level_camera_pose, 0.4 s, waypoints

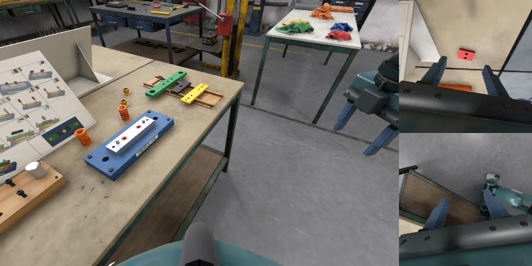R 331 269 276, 0 100 -1, 27 -1 -96, 68. L -754 374 159, -29 91 30, -72 1 -69, 70. Base. Head 0 43. Camera 482, 0 68 73, 100 0 0
R583567319500600499527499404068 L311594290471591530428501431070 B500500500 E500500

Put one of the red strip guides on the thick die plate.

L300608299471591531428500431070
